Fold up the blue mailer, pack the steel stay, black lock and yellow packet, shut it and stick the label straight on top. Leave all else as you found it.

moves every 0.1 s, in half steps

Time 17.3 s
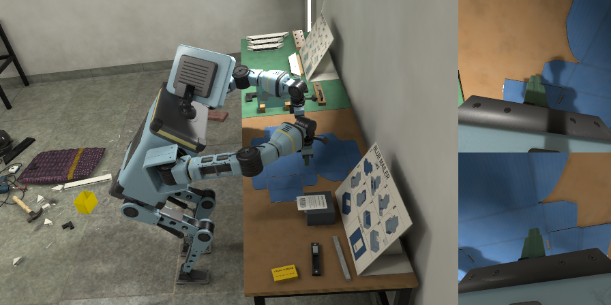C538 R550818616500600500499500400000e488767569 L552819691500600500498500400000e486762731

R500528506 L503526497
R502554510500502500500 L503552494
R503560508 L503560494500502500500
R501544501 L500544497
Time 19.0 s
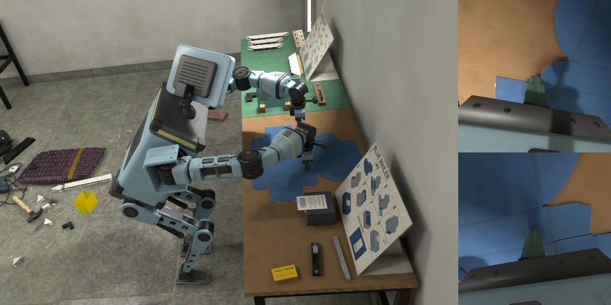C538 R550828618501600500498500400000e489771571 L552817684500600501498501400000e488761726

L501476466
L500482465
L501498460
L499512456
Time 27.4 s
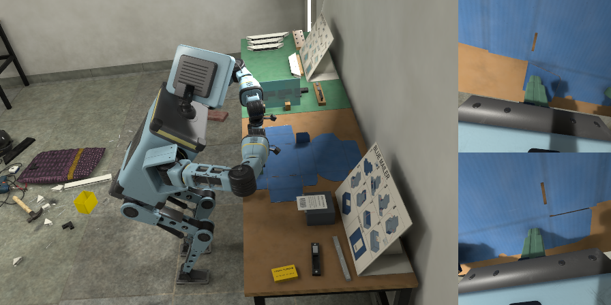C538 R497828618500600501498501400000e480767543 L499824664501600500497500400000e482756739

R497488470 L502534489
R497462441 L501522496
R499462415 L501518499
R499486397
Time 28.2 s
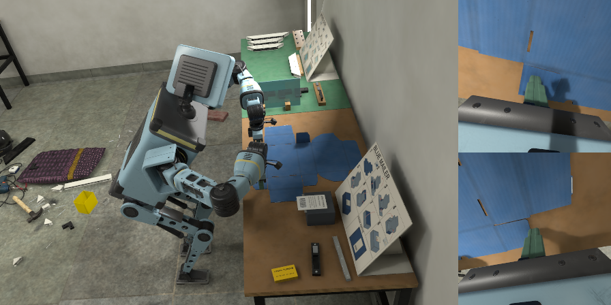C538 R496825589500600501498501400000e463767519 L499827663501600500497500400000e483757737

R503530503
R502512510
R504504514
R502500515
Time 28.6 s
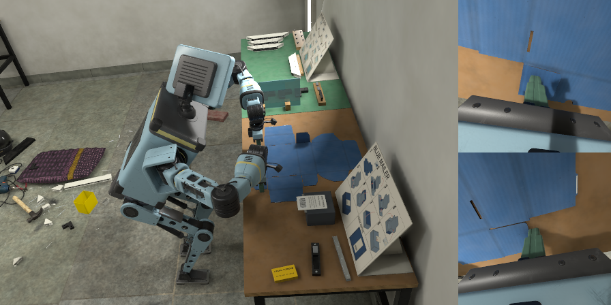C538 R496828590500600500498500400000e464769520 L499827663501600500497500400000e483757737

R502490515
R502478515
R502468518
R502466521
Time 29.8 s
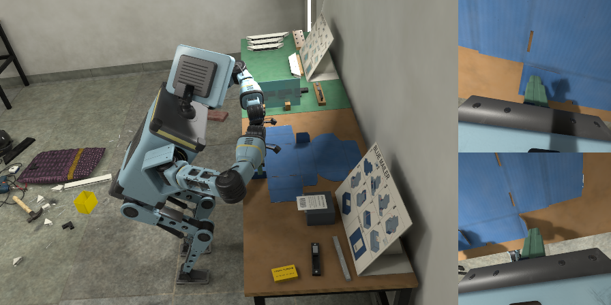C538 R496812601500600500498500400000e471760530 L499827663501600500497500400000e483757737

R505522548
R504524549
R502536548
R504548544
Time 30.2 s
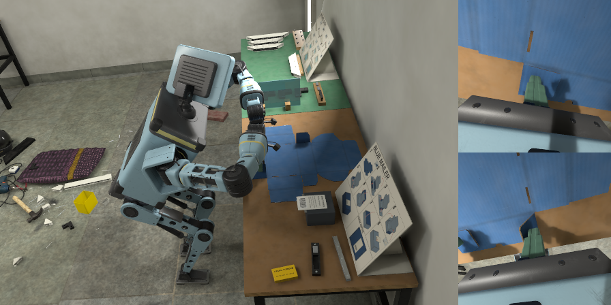C538 R496818612500600500498500400000e477762538 L499827663501600500497500400000e483757737

R503552535
R503546524
R503536511
L501510499500500500516
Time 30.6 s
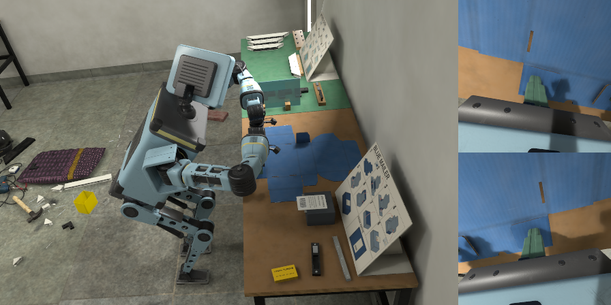C538 R497826618500600500498500400000e480766543 L499827663501600500497500400000e483757737

R503478500e497482500 L501472499
R503434497e491460495 L504426498499500501534
R507404493e488450495 L516400501e490472502
R515404484e485456492 L531404498500500500530e487456496
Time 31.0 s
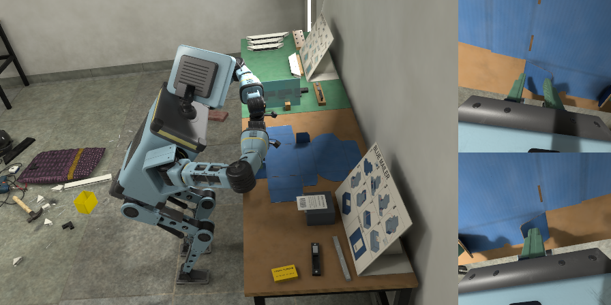C538 R497815617500600500498500400000e479760542 L501814663501600500497500400036e482753738

R542436465e485476484 L565440494
R567468447e488494481 L595474484500500500540
R580492438 L605502468
R583498438 L598514454500500500536
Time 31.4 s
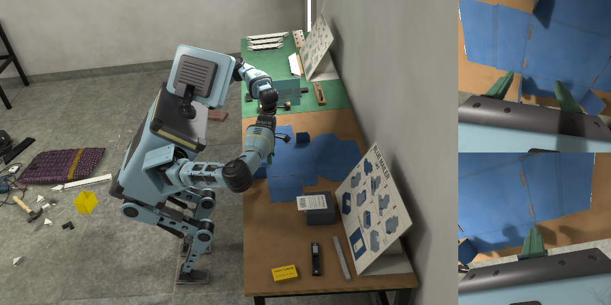C538 R510805608500600501498501400000e476757539 L518806660500600500498500400088e484750729

R582504439 L575542450
R585508445 L553566453
R587518452 L528586472500500497500e514542467
R590526457 L509592490e509538490
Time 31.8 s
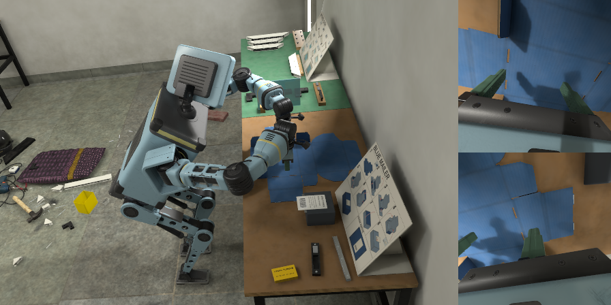C538 R528807596499600501498501400000e477761539 L530819651500600500497500400110e489758716

R589528462 L503580500
R586532465 L500558500
R568554473498500496500 L500530500
R547570481 L500528500
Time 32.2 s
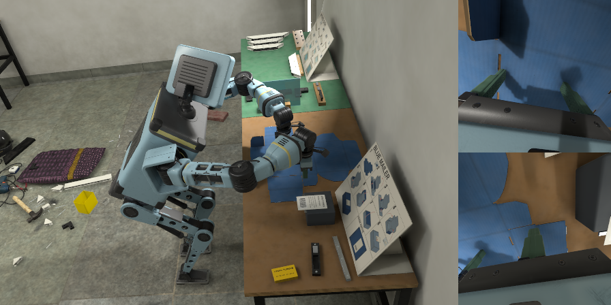C538 R545815589500600501498501400000e482766546 L530828651501600501497501400109e490763715

R525552490499500499500
R510520498
R504504501
hold
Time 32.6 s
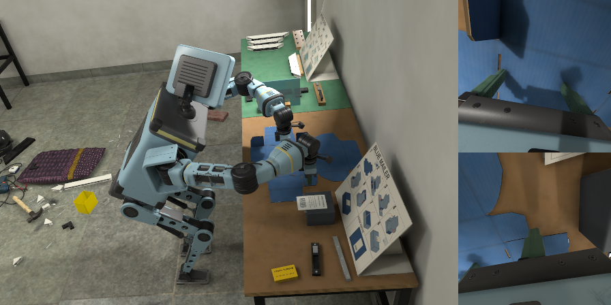C538 R548821588500600500498500400000e483769548 L530828651501600501497501400109e490763715

R503506500
R503520500e499498499
R504534498e500506500
R507538498
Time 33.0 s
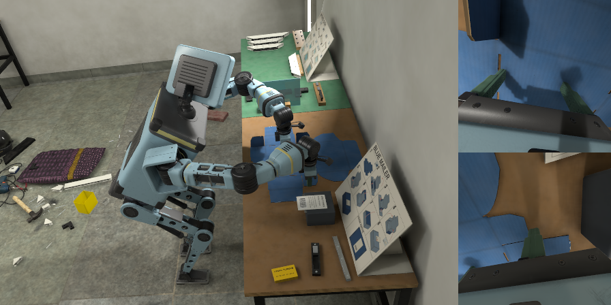C538 R548824588500600500498500400000e483769548 L530828651501600501497501400109e490763715

R507536498
R506522503
R503508508
R504506514
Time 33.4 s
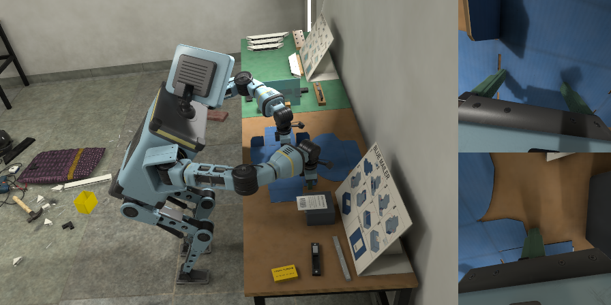C538 R549828587500600500498500400000e483771548 L530828651501600501497501400109e490763715

R504504517
R504494514 L499528499
R503482508
R503470511
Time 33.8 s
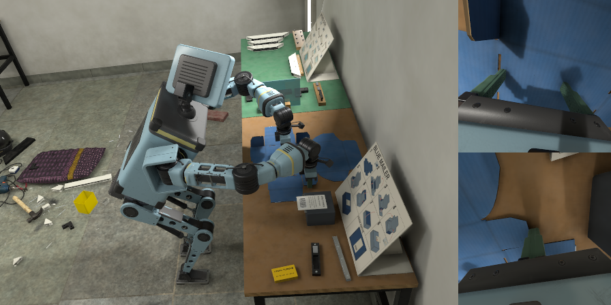C538 R549827589500600499498499400000e484770550 L530828651501600501497501400109e490763716

R502466515
R504464520
R504464525
R504468531
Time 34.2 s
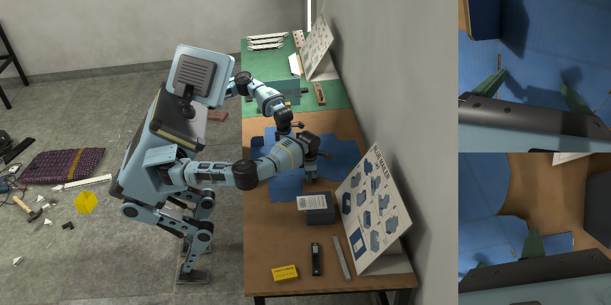C538 R549819592500600499498499400000e484767552 L530828651501600501497501400109e490763716

R503472535
R505478537
R505486537
R503500541
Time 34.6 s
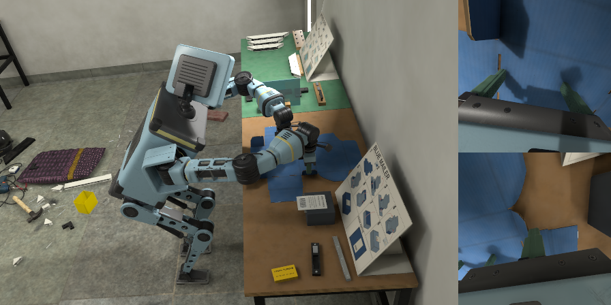C538 R549813598500600500498500400000e485764557 L530828651501600501497501400109e490763715

R504510544
R504518547
R505526548
R505540548
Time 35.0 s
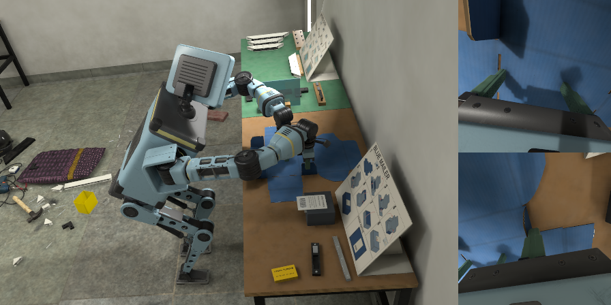C538 R549816608500600500498500400000e487766563 L530828651501600501497501400109e490762715

R505550545
R503552535
R503548524
R503536511
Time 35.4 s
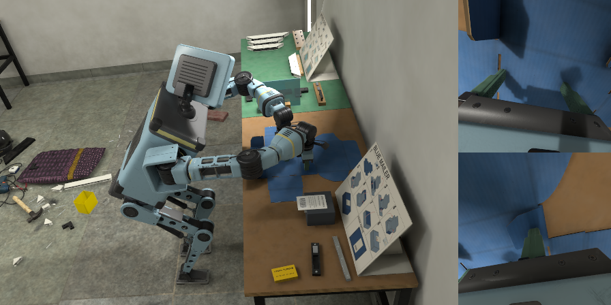C538 R550826616500600500498500400000e488771569 L530828651501600501497501400109e490762715

R504518504500502500510
R503478500500510500500
R504434504501520501520
R504408498501532501500
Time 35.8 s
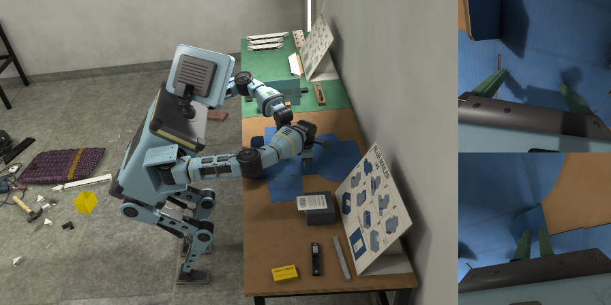C538 R550820616500600500490500400024e488768570 L530828651501600501497501400109e490762715

R504412493500544500517
R502442489500558500500
R504466490500570500519
R505484486500574500500
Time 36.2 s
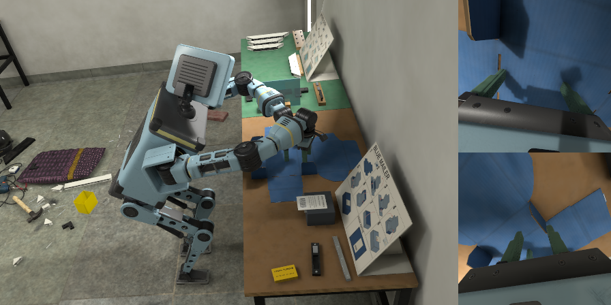C538 R550806614500600500451500413055e487761570 L530828651501600501497501400109e490762715

R506490487500574500519e495484493 Le501512501
R504496487500572500500
R505498488500574500518
R505502488500574500500
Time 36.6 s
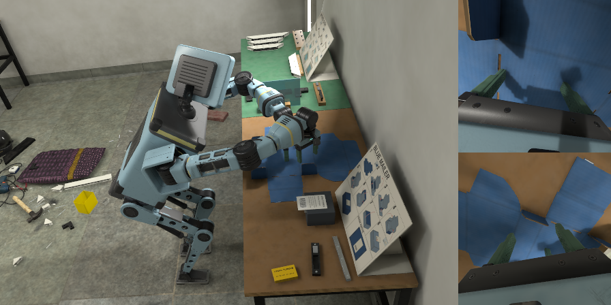C538 R550804611500600500413500451087e487759569 L530828651501600501497501400109e490762715

R504510487500574500513
R502532489500566500500
R501558490500552500500
R500584494500530500500
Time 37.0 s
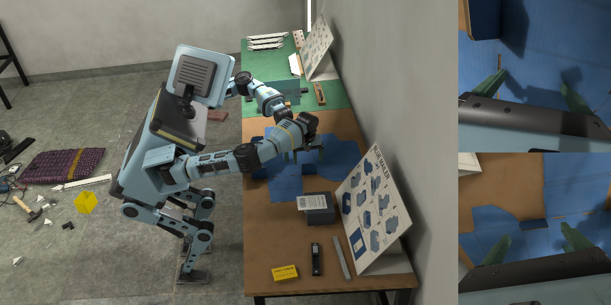C538 R550810609500600500400500498100e487761566 L530828651501600501497501400109e490762715

R499596499
R500566500
hold
hold
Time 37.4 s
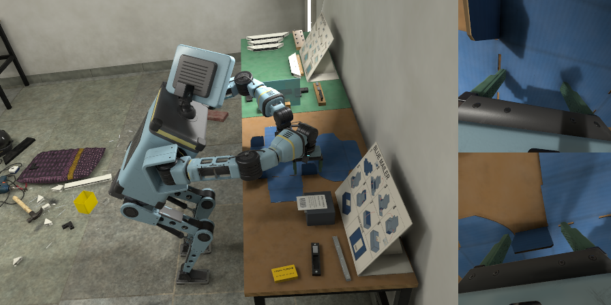C538 R550823609500600500400500503100e487768564 L530828651501600501497501400109e490762715

hold
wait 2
R504504498
hold
R504504498
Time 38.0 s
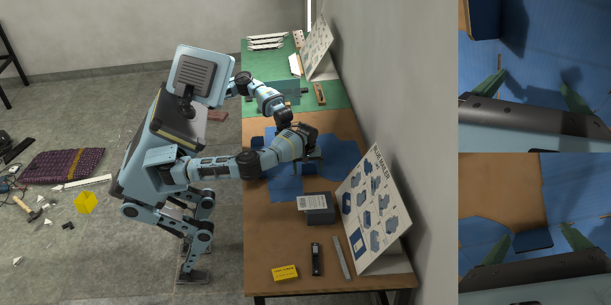C538 R550823609500600500400500502100e487768564 L530828651501600501497501400109e490762715

hold
hold
hold
R494504503
R486502504
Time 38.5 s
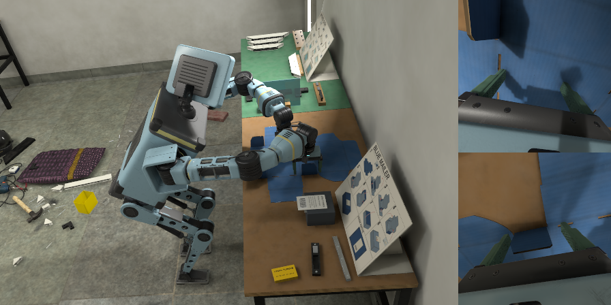C538 R549824609500600500400500502100e487768564 L530828651501600501497501400109e490762715

R486486501
R487470499
R483464501
R475468501
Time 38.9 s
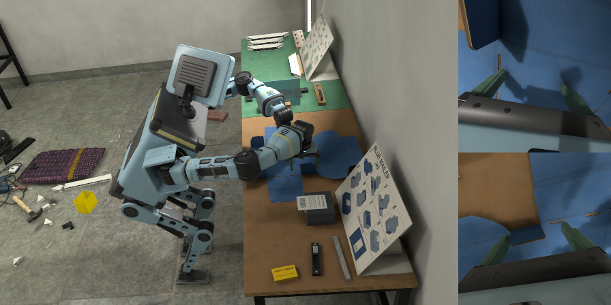C538 R545817609501600500400501502102e486764560 L530828651501600500497501400109e490762715

R469470502
R463476502
R460482502e489480474 Le503514500
R456486504e489482474
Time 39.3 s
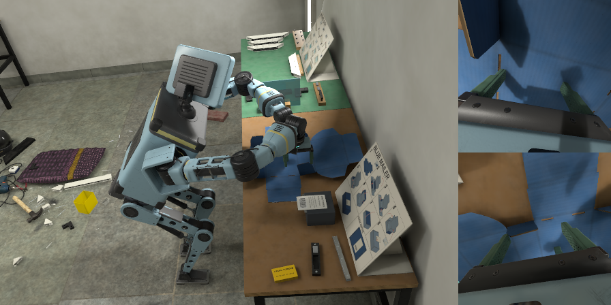C538 R539810609503600500400503502102e484759555 L530828651501600501497501400109e490762715

R451496504e487492472
R449504503e487496472
R449512503e490502475
R449520503502500510500e492506476
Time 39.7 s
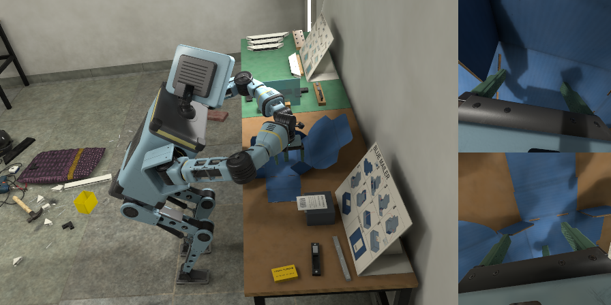C538 R529807610504600500400504502101e481756549 L530828651501600501497501400109e490762715

R450528501e492508476
R457532499
R493528499
R535524500
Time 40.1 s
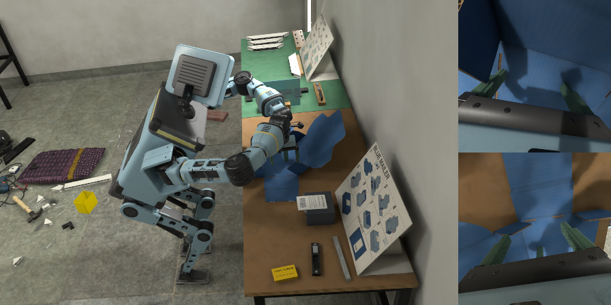C538 R526807609506600500400506502101e479756545 L530828651502600501497501400110e490762716

R562526497
R561524498499500513491
R531492498
R494456500502500507470
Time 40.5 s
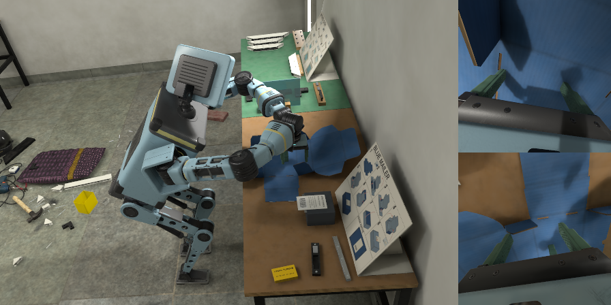C538 R535805609501600500400501502085e483757553 L530828651501600501497501400110e490762715

R449458503
R414488503500500503473e475480453
R397506504e472486448
R394508504500500503474e472490450
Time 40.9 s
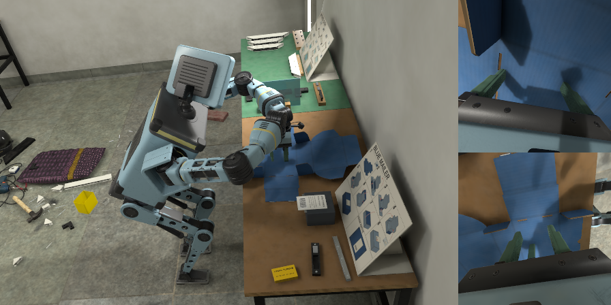C538 R516802610501600500400501502045e478753545 L530828651501600501497501400110e490763715

R394508504e474490457
R394508504500500503473
R391508504
R397512504501500501483
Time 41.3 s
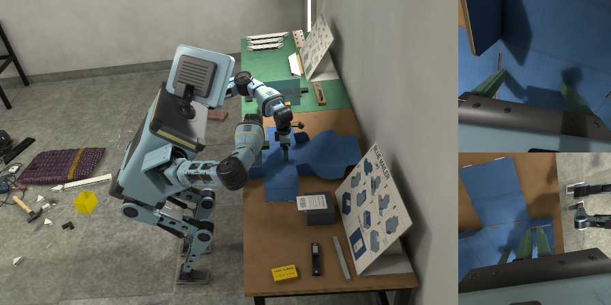C538 R492803610501600500400501502004e473751536 L530828651501600501497501400110e490762715

R418538504
R445568504500500503500e501518490
R475594501
R497600500
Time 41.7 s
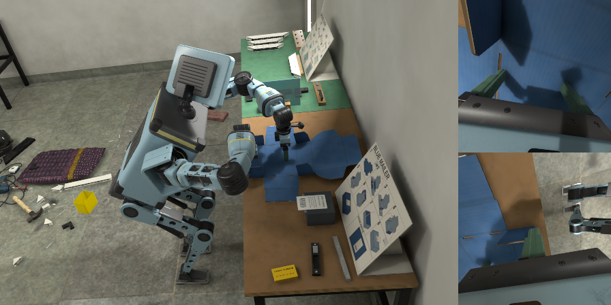C538 R481815611501600500400501502000e473755534 L530828651501600501497501400110e490763715

R507572498
R508504500500500500510 L508506500
R507462504501500499505 L506506500500500500500
hold
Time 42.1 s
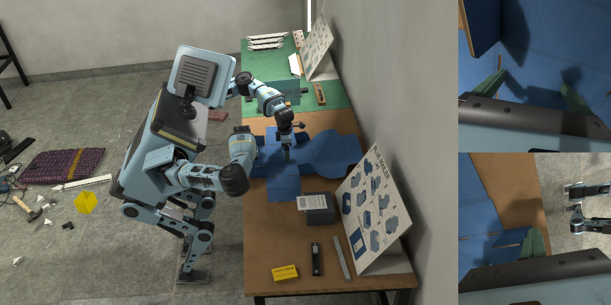C538 R482817611501600501400501502000e473757534 L531828651501600501497501400109e490763715

hold
R503500500
hold
hold
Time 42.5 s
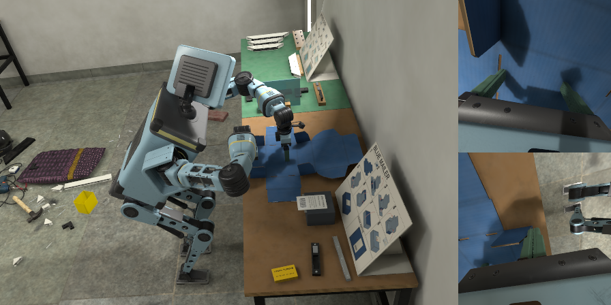C538 R482817611501600500400501502000e473757534 L531828651502600501497501400109e490762715

R496512502500502500500
R490528508499506501500
R493534507499506501500
R502526504
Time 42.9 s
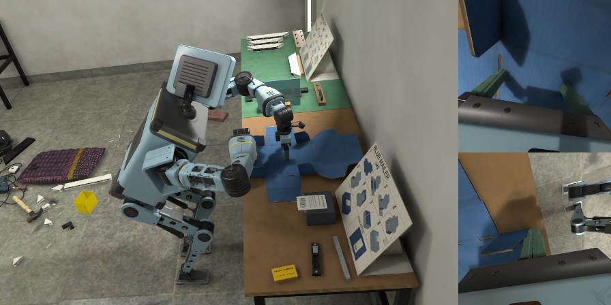C538 R481822612500600500400500505000e475759535 L531828651502600501497501400109e490762715

R506516500e501502501
R508506500
R511488499
R517470499
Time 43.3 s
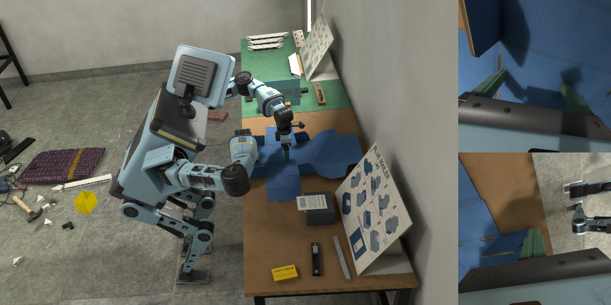C538 R482821612500600500400500505000e475759536 L531828651502600501497501400109e490762715

R523460499
R528460499
R534464498
R537468498
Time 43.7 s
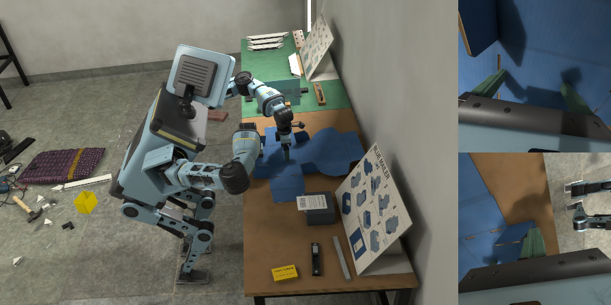C538 R489813611500600500400500505000e474756536 L531828651502600501497501400109e490762715

R541472497
R545480498
R549488496e503494508
R552494496e505496510
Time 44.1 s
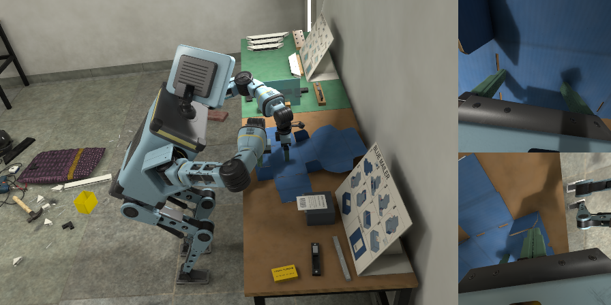C538 R497809611500600500400500505000e474754537 L531828651502600501497501400109e490762715

R552502496e506502508
R549508496
R547514496
R547518496
